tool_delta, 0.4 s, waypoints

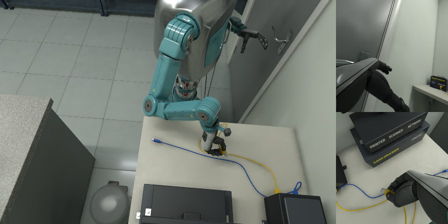R 240 817 299, 77 63 -6, -60 70 -38, 7, tips 19 47 120, 22 70 128, 4 69 125. L 493 858 892, -3 30 -95, -84 51 19, 96, tips 15 12 123, 21 -106 124, 4 -106 125. Base. Camera 936, 2 87 49, 100 -3 0

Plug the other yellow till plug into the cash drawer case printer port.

R485595420513516546493t501514493i499489498m500494498 L500500500 B500500500
